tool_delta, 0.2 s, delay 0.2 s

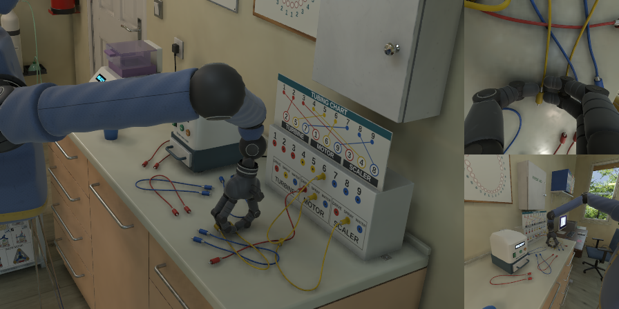R 56 1004 1579, -15 98 -9, -83 -18 -52, 6, tips 0 -16 159, 15 12 160, -15 13 160. Base. Camera 1909, 2 44 90, 100 -5 0

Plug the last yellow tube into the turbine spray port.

R500501501500500500499t500498500i500491500m500502500 B500500500
